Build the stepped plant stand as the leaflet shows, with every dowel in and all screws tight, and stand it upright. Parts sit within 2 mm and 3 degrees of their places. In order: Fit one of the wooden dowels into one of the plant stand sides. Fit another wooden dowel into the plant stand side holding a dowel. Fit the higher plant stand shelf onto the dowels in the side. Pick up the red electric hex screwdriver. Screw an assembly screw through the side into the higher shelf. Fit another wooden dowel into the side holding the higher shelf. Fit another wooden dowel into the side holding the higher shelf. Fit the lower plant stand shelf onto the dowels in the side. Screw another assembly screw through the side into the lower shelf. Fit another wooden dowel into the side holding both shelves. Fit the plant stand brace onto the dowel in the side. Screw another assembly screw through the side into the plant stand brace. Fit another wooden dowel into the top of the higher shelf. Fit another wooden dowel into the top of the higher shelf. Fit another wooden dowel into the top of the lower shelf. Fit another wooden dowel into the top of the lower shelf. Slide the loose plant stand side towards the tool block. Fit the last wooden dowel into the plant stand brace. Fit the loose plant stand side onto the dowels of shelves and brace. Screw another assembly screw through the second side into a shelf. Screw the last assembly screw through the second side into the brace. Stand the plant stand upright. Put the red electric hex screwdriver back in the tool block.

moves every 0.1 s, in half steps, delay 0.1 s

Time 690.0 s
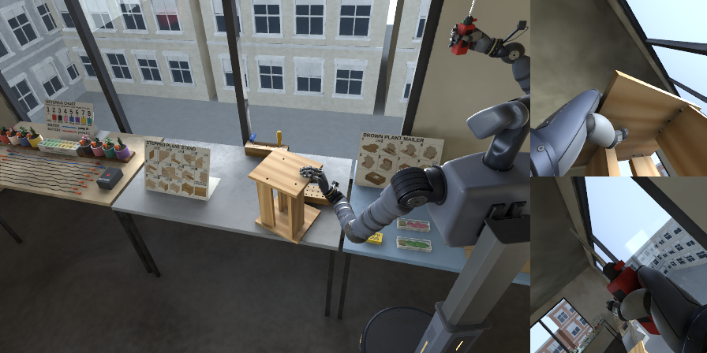C542 R657632570403493478481472594000t524533625i521547613m506533595r492532595l474544604e753702524 L520772551404484521482598493030t514476624i515431625m503431625r487431622l472432609e567773464

Lt500504500
Li503499500
Li502500500
Ll500499500
hold
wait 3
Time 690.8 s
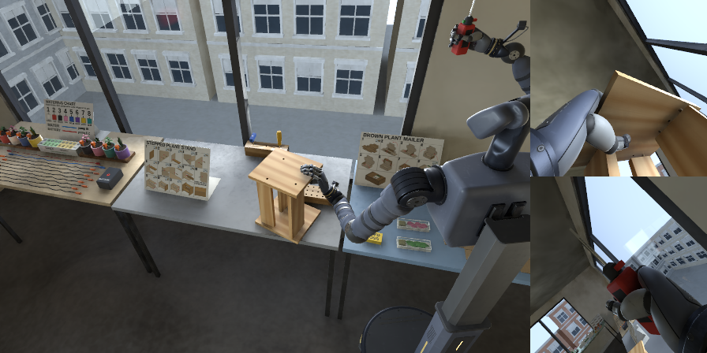C542 R657632570403493478481472594000t524533625i521547613m506533595r492532595l474544604e753702524 L520772551404484521482598493044t515483624i521424625m504424625r487423622l473421609e567774464

hold
L524504495501500503500
L548506487
L565506483
L572504482
L579502480501500498500
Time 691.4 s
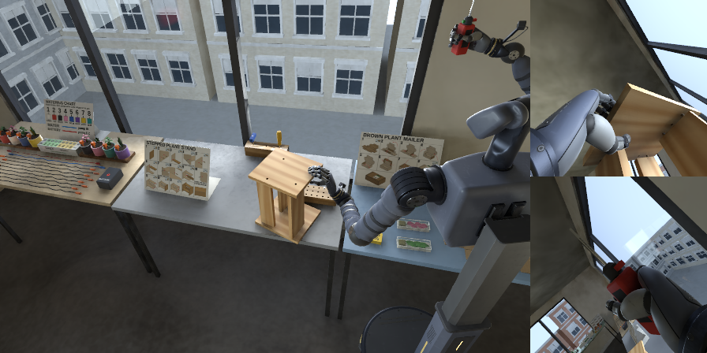C542 R657632570403493478481472594000t524533625i521547613m506533595r492532595l474544604e753702524 L533773548404483521481598493044t515483624i521424625m504424625r487423622l473421609e572776461

L576500479500502496500
L547498485499502497500
hold
hold
hold
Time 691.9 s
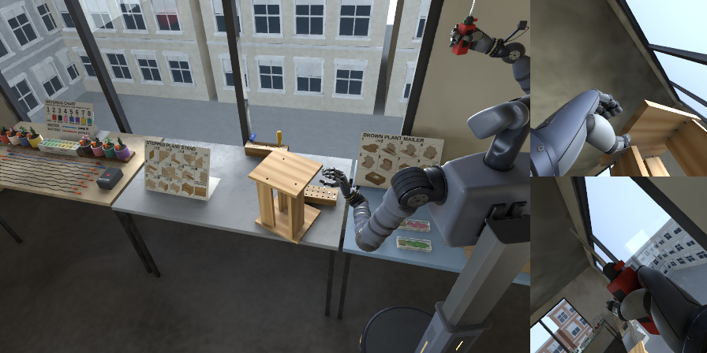C542 R657632570403493478481472594000t524533625i521547613m506533595r492532595l474544604e753702524 L543773545404485522483598493044t515483624i521424625m504424625r487423622l473421609e576778457

hold
hold
L502484490495504487500t500495500i500505500m500504500r501506500l500506500
L503468482487510473500
L500460478485512468500m500504500
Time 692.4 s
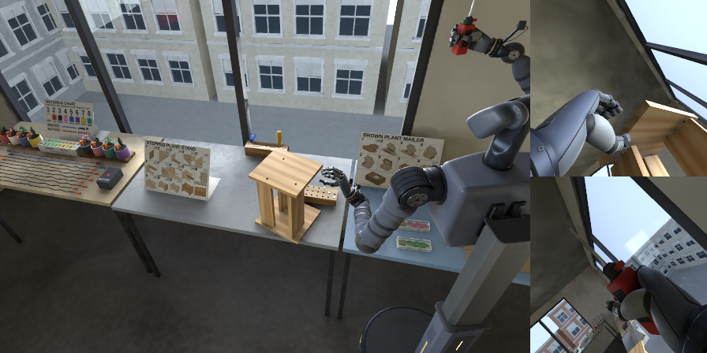C542 R657633570403493478481472594000t524533625i521547613m506533595r492532595l474544604e753702524 L543771544404496526492599489038t515480624i521428625m504426625r488427622l473425609e575778451

L497460481485512468500t500497500i500504500m500504500r500506500l500505500
L490460487485512468500t500497500i500504500m500504500r500506500l500505500
L487462495484512470500i500504500m500504500r500506500l500505500
L483462500484512470500t500497500i500504500m500504500r500506500l500505500
L480462502484510470500t500497500i500504500m500504500r500506500l500505500
